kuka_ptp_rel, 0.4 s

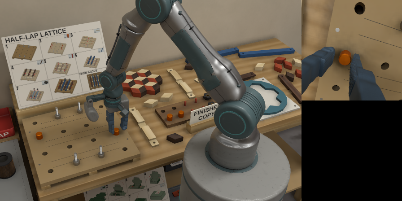R joints -34 41 117 3 21 31, 430 274 65, 1 3 -100, -1 100 3, 34. Torso joints 298. Base. Camera -657 631 1077, 72 -34 -60, -41 -91 2

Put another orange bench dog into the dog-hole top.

PTP_REL {A1 6.14, A2 -6.64, A3 5.08, A4 -1.18, A5 1.77, A6 -2.78}
